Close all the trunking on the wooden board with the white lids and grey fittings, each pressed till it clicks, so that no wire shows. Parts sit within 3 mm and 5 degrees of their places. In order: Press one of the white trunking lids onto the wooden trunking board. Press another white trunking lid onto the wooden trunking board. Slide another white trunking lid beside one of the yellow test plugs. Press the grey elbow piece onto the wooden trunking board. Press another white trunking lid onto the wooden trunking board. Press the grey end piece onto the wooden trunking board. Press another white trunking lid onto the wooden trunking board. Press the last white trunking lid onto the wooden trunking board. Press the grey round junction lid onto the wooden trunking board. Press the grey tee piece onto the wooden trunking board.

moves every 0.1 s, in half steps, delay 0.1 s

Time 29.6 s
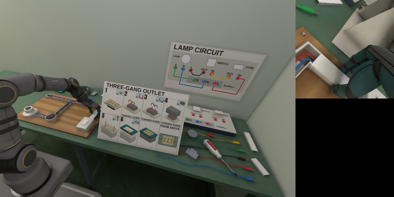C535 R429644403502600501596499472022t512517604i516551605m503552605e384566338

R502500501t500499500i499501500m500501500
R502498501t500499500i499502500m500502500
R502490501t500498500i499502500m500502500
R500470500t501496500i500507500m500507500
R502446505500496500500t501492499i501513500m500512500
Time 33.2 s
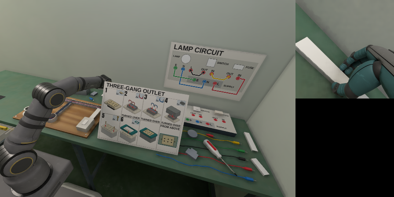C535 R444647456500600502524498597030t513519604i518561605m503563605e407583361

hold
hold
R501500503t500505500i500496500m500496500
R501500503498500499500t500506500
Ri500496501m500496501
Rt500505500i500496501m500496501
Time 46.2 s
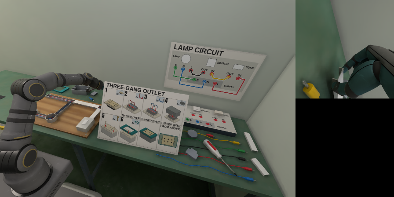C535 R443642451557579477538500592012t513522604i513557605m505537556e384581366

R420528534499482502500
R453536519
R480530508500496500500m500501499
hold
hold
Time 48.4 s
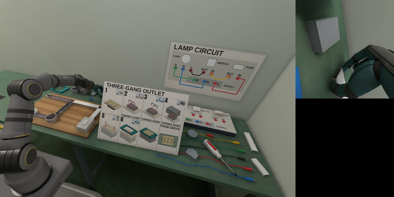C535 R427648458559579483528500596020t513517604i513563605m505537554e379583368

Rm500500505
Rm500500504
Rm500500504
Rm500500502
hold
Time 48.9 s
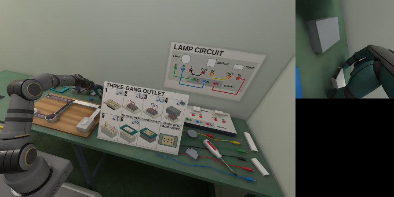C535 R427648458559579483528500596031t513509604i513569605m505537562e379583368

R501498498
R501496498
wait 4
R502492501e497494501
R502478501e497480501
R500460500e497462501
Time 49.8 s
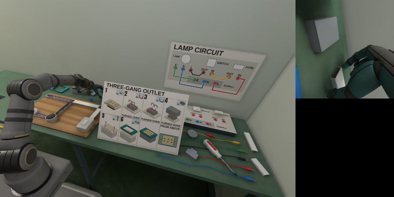C535 R427647458559579483528500596031t513509604i513569605m505537562e379583368

R500444500e499448497
R500432500e500442496
R500436500e501442498
R501438498e501442498
R503446499e500444500
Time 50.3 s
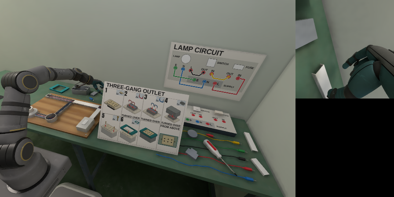C535 R427636458559579483528500596031t513509604i513569605m505537562e378573368

R503444499e500444500
R502446501e499446502
R500444500e500446500
R500450500e499448502
R500460500e498452504
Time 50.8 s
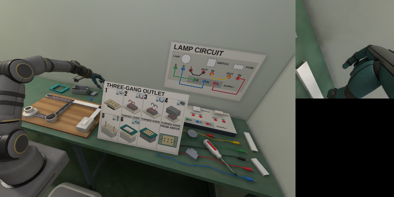C535 R427625458559579483528500596031t513509604i513569605m505537562e378562368

hold
hold
hold
hold
R526500497503512508500t500497500i500503500
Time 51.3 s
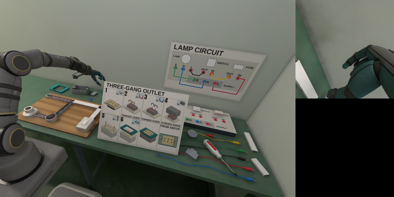C535 R427620458559579483528500596031t513509604i513569605m505537562e378556368

R555504494507526517500t500494500i500506500
R597510490513548529500t500495500
R626516485520562537500
R648518482527574540500
R654520479532576538500
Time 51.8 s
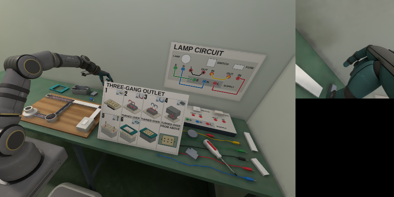C535 R442622457540588475553500585039t513504604i513575605m505537562e385559372

R657520478538578537500
R654524474542578532500
R642540475542572528500
R623558479541562521500
R581568485531542513500
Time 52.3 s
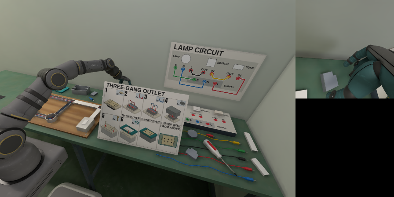C535 R471628453505599489589500545039t513504604i513575605m505537562e404573377

R545566491519522507500
R515546496510508503500
hold
hold
hold
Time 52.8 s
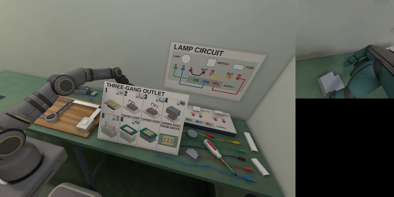C535 R479639451500600500595500532039t513504604i513575605m505537562e410580377

hold
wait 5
R499512502t500501500
R499524502t500506500i500495500
R499536502t500503500i500498500
R499538502t500503500i500498500
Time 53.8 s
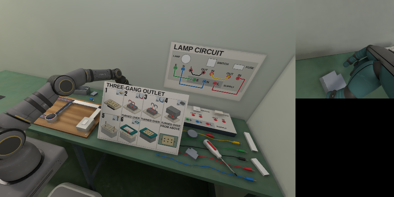C535 R479641452500600500595500532035t513507604i513573605m505537562e410580377

R500534500t500508500i500493500m500500499
R500524500t500501500i500497500m500499500
R500514500t500507500i500492500m500500499
Rt500496500i500503500m500500501
hold
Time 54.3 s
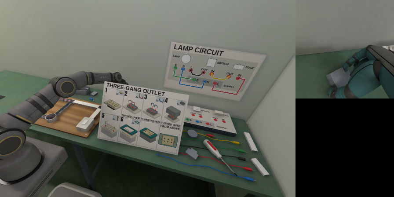C535 R479647452500600500595500532026t513513605i513566606m505537561e410583378

hold
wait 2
R501498498t500505500i500495500
hold
Rt500505500
R501500498t500504500i500495500
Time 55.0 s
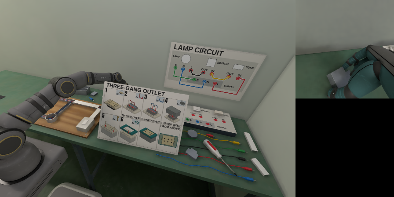C535 R479647452500600500595500532028t513511605i513567606m505537562e410583378

Rt500504500i500495500
Rt500504500i500495500
Rt500504500i500495500
R501494498t500499500i500499500
R501472498t500505499i500494499m500500499
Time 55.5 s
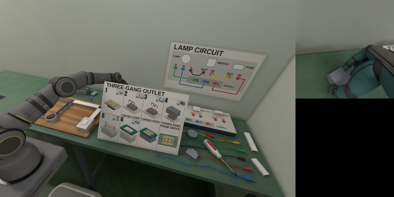C535 R479647452500600500595500532021t513516605i513562606m505537562e410583378

R498444499t501511498i501489498m500500497
R484410496500490500500t501516496i501485496
R465392489500476500500t501515497m500500497
R432410479500454500500t501516497i502485496m500500497
R403444471500436500500t501511498i502490498
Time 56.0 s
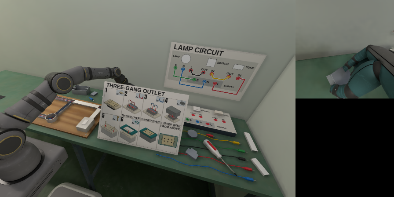C535 R477635451500600500593500536018t513517604i512559605m505537559e408575376

R383476466500424500500t501513498i502488498m500500497
R375490464498418499500t501514497i501487497
R372496465497416501500t501516497i501485496m500500497
R372498465499414502500
R372498465499414502500m500500498
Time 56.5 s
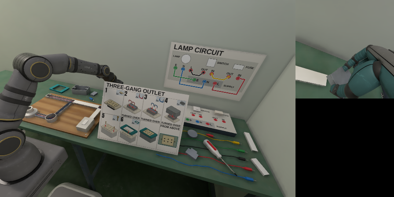C535 R455628444501600500564500577018t512518604i513560605m505537555e402553360

R375498464500414500500i502485496m500501498
R375498464500414500500
R375498464499414502500
R374498466499416502500
R374498466500416504500e533500461
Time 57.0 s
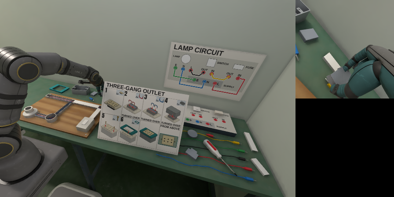C535 R429628437501600500509500600018t512518605i512559605m505538553e406545345

R376498467500414504500e536506469
R376498467500414504500e535510479
R376496467501414503500e531512491
R374498466499416502500
R377498465499416502500
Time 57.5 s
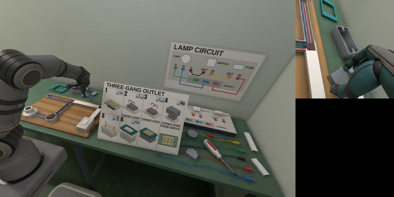C535 R403628430501600500451501587018t512518605i512559605m505538553e411546339

R377498465498416504500
R377498465498414504500
R375498464498414504500
R375502464499416502500
R380510467499420502500
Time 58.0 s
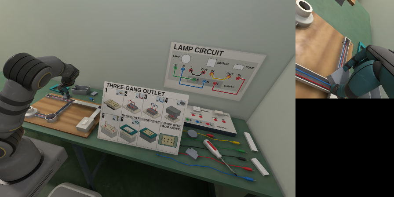C535 R377628422501600500410501544018t512518605i512559605m505538553e415549344

R400542472499432502500t501511498i502489498
R425574480499448502500t500507499i501493499
R455586487499470502500m500500501
R479576494t501509498i501490498
R493548496t501511497i501489497
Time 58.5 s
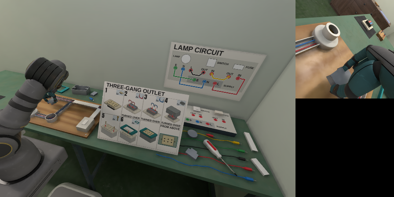C535 R358638417500600499400500500019t512517605i513560606m505538553e416557357

Rt501510498i501490498m500500499
R503508499t501507499i501493499
Rm500499500
Rm500500501
hold
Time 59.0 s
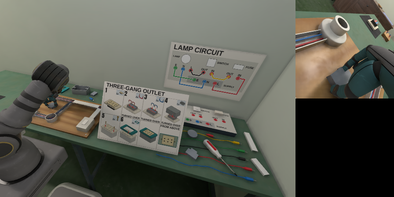C535 R357644416500600499400500498019t512517604i513560606m505538553e416560360

hold
R500498500t501506499i500495499
Rt500502500i500498500
R500496500t500499500i500501500
Rt500498500i500501500
Rt500498500i500502500
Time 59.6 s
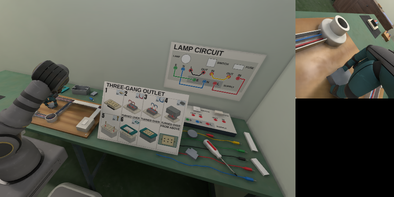C535 R357644416500600499400500498021t512516605i513561606m505538554e416560360

R502494501t500498500i500502500
R502478501t500495500i500507500m500499501
R502454501i500507500m500499504
R500424500t501496500m500499506
R500408500m500499506
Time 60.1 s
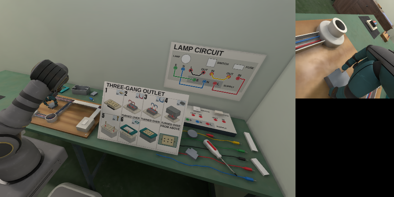C535 R357641417500600500400500498028t512512605i513567606m505537555e416559358

R500426500m500500505
hold
R501484498
hold
hold
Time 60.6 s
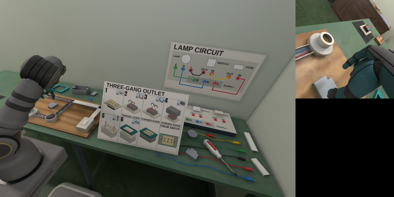C535 R357628416500600500400500498031t513510605i513569606m505536562e414554354

hold
Rm500500501
Rt500495500i501506500m499501510
Rt500488500i503513500m499508527
Rt500483500i504517499m498532540
Rt500484499i504513499m499550532
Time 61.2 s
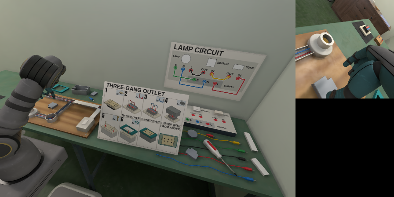C535 R357628416500600499400500498044t513502605i514579606m504539581e414554354

Ri502507498m499545515
Ri501503499m500524502
Rm500510499
hold
hold
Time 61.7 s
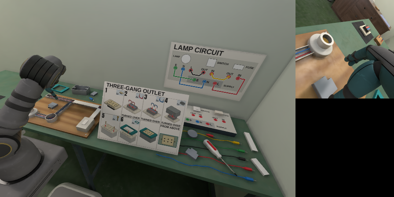C535 R357628416500600499400500498081t513490603i517588605m504588605e414554354

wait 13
R489498513500514500500t500505501i500498500m500498500
R478498527500530500500t500510501i500495501m500492500
R457500546500554500500t500509501i500495501m500494500
R444500559500572500500m500494500
R436500569500586500500t500502500i501501499m500495500
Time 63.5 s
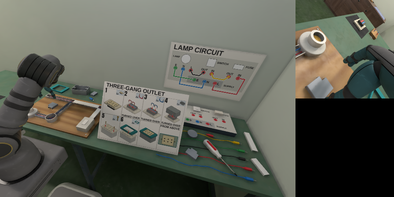C535 R353628420500600499401500512072t513498604i517581607m504584605e411553354

R437500572502592501500i501503498
R450500573502594501500
R467498571504594500500
R492496565504596500500t500503500i500507498m500499500
R516494562504596500500t500508501i500503499m500497500
